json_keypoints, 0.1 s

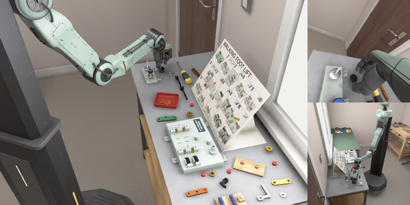R 712 -148 53, 3 0 -100, 100 2 3, 42, tips 19 26 149, 31 86 150, 9 87 150, -13 48 79. Base. Camera -578 -664 965, 70 31 -65, 37 -93 -5
{"arm": {"points": [709.4, -147.7, 172.9, 681.7, -148.4, 52.2, 743.2, -147.3, 53.7], "thumb": [19.3, 26.0, 148.5], "index": [30.6, 86.5, 149.9], "middle": [8.6, 86.8, 150.3], "ring": [-13.2, 48.1, 79.5]}, "base": [0.0, 0.0, 0.000]}

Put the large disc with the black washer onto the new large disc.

{"arm": {"points": [709.9, -147.1, 164.8, 682.6, -147.9, 44.0, 743.8, -146.6, 45.7], "thumb": [19.4, 26.7, 148.4], "ring": [-13.3, 48.2, 79.1]}, "base": [-0.1, 0.0, 0.000]}
